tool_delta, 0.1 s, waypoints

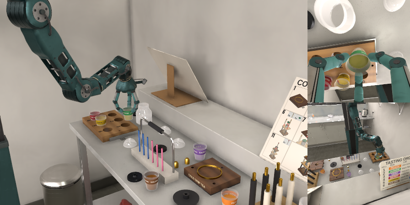R -142 625 1540, 1 100 0, -13 0 -99, 46, tips 0 -31 152, 27 15 152, -27 16 151. Base. Camera 736, -1 36 93, 100 3 0

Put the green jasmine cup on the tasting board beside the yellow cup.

R461470503500500489486t500506498i490494497m509494497 B500500500
